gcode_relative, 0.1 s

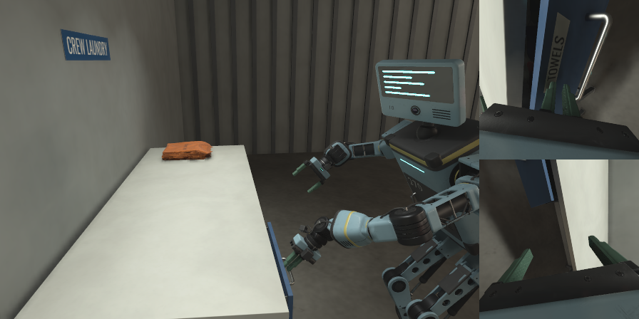R 547 -247 920, 77 3 -64, 64 1 77, 110. L 692 144 735, 68 0 -74, -74 0 -68, 13. Base. Camera 911 1191 1489, -4 -95 -29, -100 5 -2

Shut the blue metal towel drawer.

T2 G91 G1 X4.8 Y-0.1 Z0.6 A-0.1 B-0.2 C0.0 S13.6
